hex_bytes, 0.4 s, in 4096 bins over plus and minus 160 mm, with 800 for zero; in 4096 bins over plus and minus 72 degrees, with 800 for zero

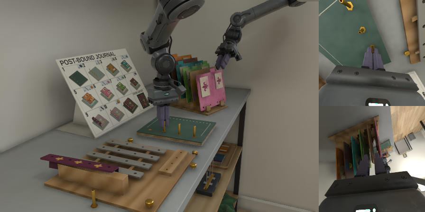R 291 223 1374, -42 63 -65, 71 -21 -67, 19. L 11 350 942, 0 100 -1, -88 0 -47, 6. Base. Camera 1220, 0 29 96, 100 1 0

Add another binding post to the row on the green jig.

800800800800800800CB97F57FB822800800800BF4800800800
